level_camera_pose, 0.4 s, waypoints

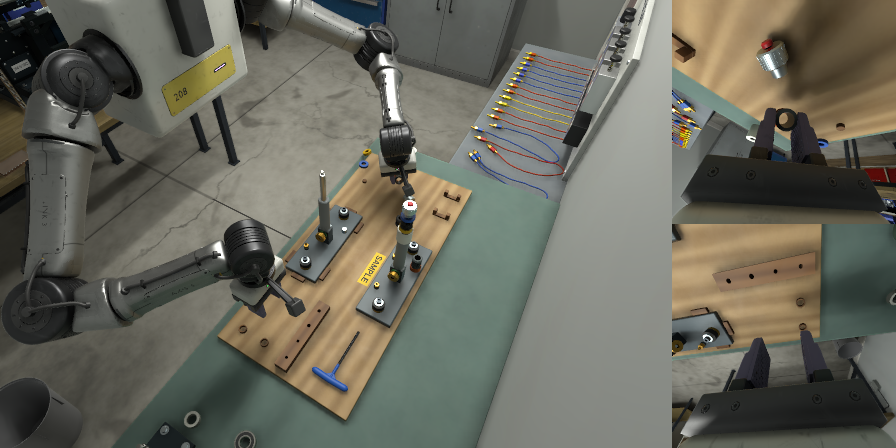R -150 705 391, 0 100 1, -52 1 -86, 40. L 168 791 831, 17 94 29, -98 18 1, 22. Base. Camera 865, -1 77 64, 100 1 0
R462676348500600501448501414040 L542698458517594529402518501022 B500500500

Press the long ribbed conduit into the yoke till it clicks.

R462676348500600501449501414040 L522694438517597482402515485011
